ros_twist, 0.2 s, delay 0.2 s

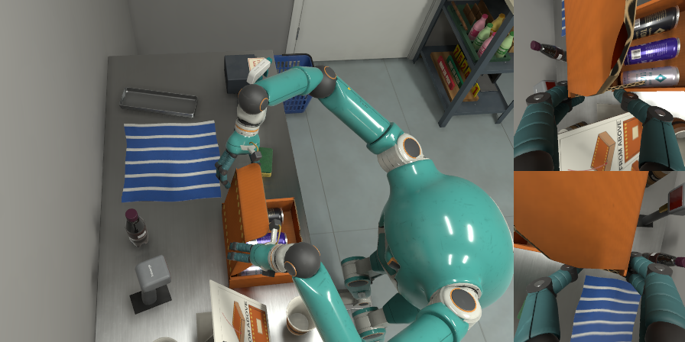R 591 -159 223, 20 41 -89, 91 25 32, 42, tips 0 -30 146, 12 29 147, -12 29 147. L 591 57 230, 39 -42 -82, -88 10 -47, 41, tips 0 30 145, 12 -28 146, -12 -30 146. Base. Camera 698 478 1307, -13 -51 -85, -99 13 7

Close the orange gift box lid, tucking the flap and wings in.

right_twist: {linear: {x: -0.112, y: 0.000, z: -0.080}, angular: {x: 0.00, y: -0.24, z: 0.00}}
right_gripper: {position: 0.042}
right_thumb: {thumb_x: 0.000, thumb_y: -0.005, thumb_z: -0.002}
right_index: {index_x: 0.000, index_y: 0.000, index_z: 0.000}
right_middle: {middle_x: 0.000, middle_y: 0.000, middle_z: 0.000}
left_twist: {linear: {x: -0.117, y: -0.002, z: -0.074}, angular: {x: -0.01, y: -0.24, z: 0.00}}
left_gripper: {position: 0.042}
left_thumb: {thumb_x: 0.000, thumb_y: 0.000, thumb_z: 0.000}
left_index: {index_x: 0.000, index_y: 0.000, index_z: 0.000}
left_middle: {middle_x: 0.000, middle_y: 0.000, middle_z: 0.000}
cmd_vel: {linear: {x: 0.000, y: 0.000}, angular: {z: 0.00}}
